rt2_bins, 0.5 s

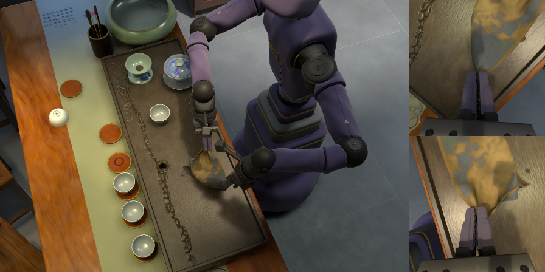R 397 164 54, 12 55 -82, 98 -18 3, 2. L 390 313 89, 42 -19 -89, -84 -46 -30, 2. Camera 629 777 1287, -17 -46 -87, -94 34 0

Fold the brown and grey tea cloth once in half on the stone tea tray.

0 90 151 191 141 116 128 252 88 162 171 150 133 81 253
